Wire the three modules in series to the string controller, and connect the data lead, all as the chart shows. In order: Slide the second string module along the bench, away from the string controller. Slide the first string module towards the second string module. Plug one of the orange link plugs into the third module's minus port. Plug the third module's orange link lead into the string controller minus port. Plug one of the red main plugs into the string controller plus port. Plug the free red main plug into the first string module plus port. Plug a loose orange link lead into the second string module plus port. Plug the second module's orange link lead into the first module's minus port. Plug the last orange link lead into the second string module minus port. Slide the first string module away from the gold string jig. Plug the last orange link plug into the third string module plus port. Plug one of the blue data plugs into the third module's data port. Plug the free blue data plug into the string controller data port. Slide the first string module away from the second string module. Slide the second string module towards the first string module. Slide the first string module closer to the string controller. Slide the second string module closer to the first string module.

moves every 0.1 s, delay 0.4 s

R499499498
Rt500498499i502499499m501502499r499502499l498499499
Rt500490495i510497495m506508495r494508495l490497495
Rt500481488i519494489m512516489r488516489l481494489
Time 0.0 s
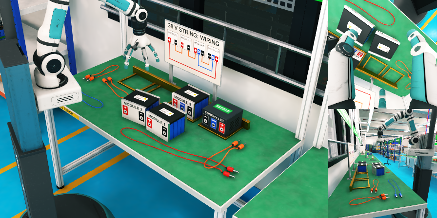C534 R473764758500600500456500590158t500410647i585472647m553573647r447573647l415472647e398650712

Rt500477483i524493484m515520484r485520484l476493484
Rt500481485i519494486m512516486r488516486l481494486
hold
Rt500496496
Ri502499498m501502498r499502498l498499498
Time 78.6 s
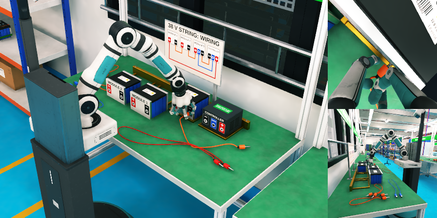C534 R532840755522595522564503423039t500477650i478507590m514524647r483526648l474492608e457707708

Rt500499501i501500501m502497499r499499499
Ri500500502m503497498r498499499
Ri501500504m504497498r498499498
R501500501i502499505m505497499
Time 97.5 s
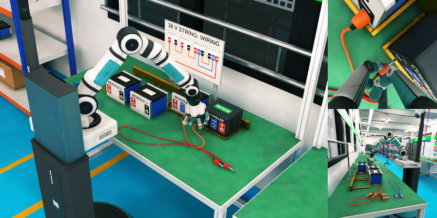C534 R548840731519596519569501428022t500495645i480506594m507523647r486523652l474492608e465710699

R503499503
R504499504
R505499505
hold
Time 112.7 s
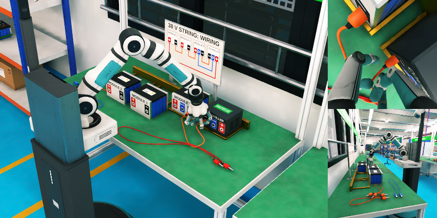C534 R550841731516597518571501429035t500475645i480507593m514521644r484521647l474492608e467711700

R492468481500507500500
R494468473500515500500
R501480469499522500500
R507494467498527500500
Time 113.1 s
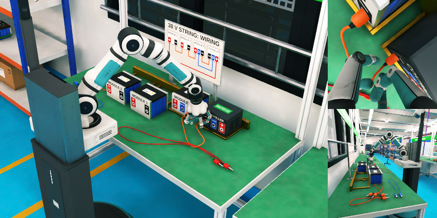C534 R549837730516597518571501429034t500477644i480507593m515521646r484521647l474492608e465710699

R510501467498530500500
R510501467499530499500
R510500467499530499500
R510499467498530500500
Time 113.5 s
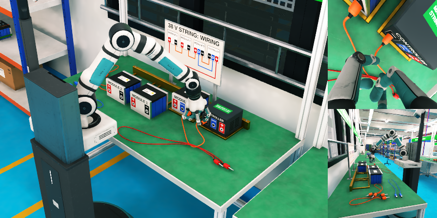C534 R548827718520597512550500414035t500477644i480507593m515521646r484521647l474492608e457703694

R510500467498530500500
R510500467498531500500
R510500467499531500500
R510500467499530500500
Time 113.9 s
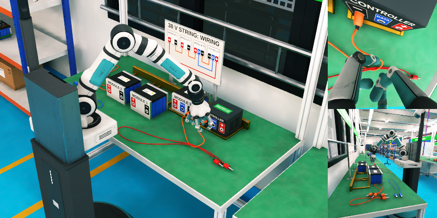C534 R552828705524597502513499401035t500477644i480507593m515521646r484522647l474492608e458704692

R510500467498530500500
R510500467498530501500
R509500468499529501500
R509500471499526500500
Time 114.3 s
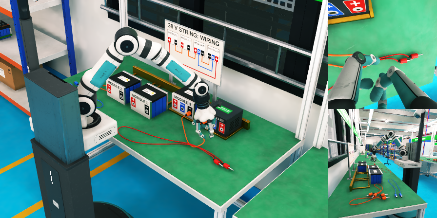C534 R558828689520597488462497407035t500477644i480507593m515521646r484522647l474492608e462706689

R506499478499520500500
R504499485499514500500
R501499493499507500500
hold
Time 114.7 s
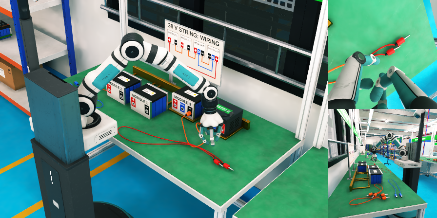C534 R562829674511597479426494433035t500477644i480507593m515521646r484522647l474492608e469711686

R499499500
hold
R499500500t500498501
R500510498500497500500
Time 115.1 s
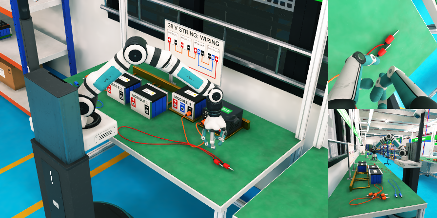C534 R564829669507597477416493447035t500477644i480507593m515521646r484522647l474492608e472714684

R500521496500495500500
R501527494500494499500t500499501
R501528493500494499500
R501525493
R500520495
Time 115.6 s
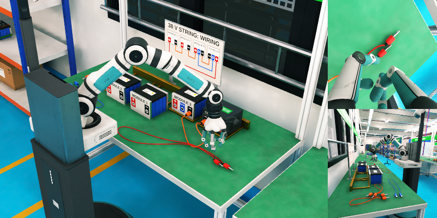C534 R564830668508597477417493445035t500476645i480507593m515521646r484522647l474492608e473715684

R500517496t500499501
R501514497
R500508498
hold
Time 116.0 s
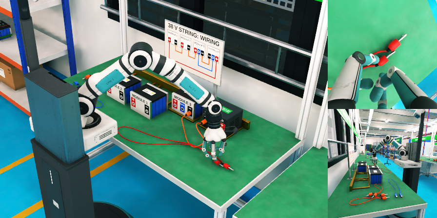C534 R565843666510597477421494439036t500475646i480507593m515521646r484522647l474492608e478720682

hold
hold
hold
Rt500505500m497495500r504495500
